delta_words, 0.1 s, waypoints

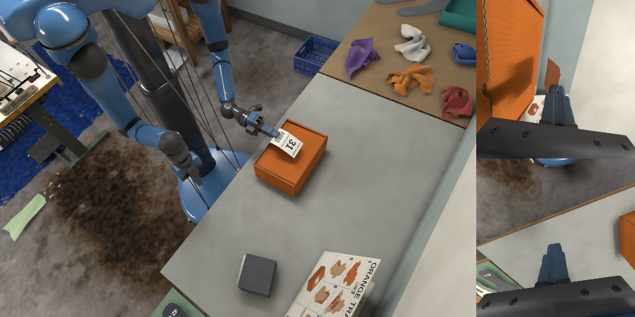R -309 1018 514, 15 97 -17, 74 0 67, 0. L -9 1028 701, 82 14 -55, 11 -99 -8, 0. Base. Camera 2030, -13 85 50, 99 15 0

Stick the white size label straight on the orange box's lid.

R right 32 up 1 away 6 tipaway 0 open 1 L right 1 near 1 tipaway 0 close 1
